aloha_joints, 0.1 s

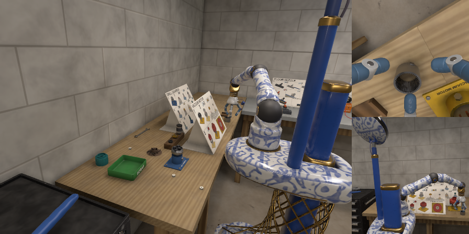R joints 78 59 22 61 -21 65 -87, 295 -556 925, -1 1 -100, 86 51 0, 60, tips 0 -38 140, 33 19 140, -33 19 140. Torso joints 581. Base. Camera 104 1017 1416, 36 -87 -32, -92 -39 3
[1.357, 1.022, 0.385, 1.063, -0.368, 1.127, -1.515, 0.42, 0.000, -0.038, 0.140, 0.033, 0.019, 0.140, -0.033, 0.019, 0.140, 0.581, 0.000, 0.000, 0.000]

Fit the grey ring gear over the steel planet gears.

[1.355, 1.029, 0.383, 1.059, -0.372, 1.115, -1.516, 0.42, 0.000, -0.038, 0.140, 0.033, 0.019, 0.140, -0.033, 0.019, 0.140, 0.581, 0.000, 0.000, 0.000]
